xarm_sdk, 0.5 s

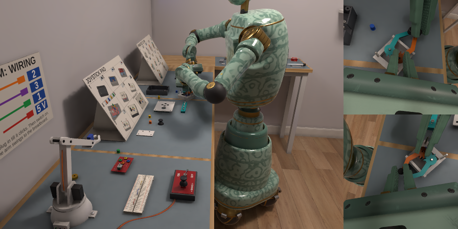R 318 -41 865, -17 58 -80, 95 30 1, 13. L 361 16 852, -14 -70 -70, -98 20 0, 12. Base. Camera 416 1451 1372, 3 -90 -43, -100 -3 -1
right.set_servo_cartesian([318.4, -41.3, 865.3, 179.1, -37.3, 107.8])
right.set_gripper_position(98)
left.set_servo_cartesian([361.2, 16.2, 852.2, -179.6, -45.8, -102.0])
left.set_gripper_position(92)
base.move(0.0, 0.0, 0.0)

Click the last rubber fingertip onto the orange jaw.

right.set_servo_cartesian([318.7, -41.4, 858.6, 179.2, -37.3, 107.8])
right.set_gripper_position(0)
left.set_servo_cartesian([361.3, 17.0, 842.9, -180.0, -44.8, -101.5])
base.move(0.0, -0.1, 0.0)
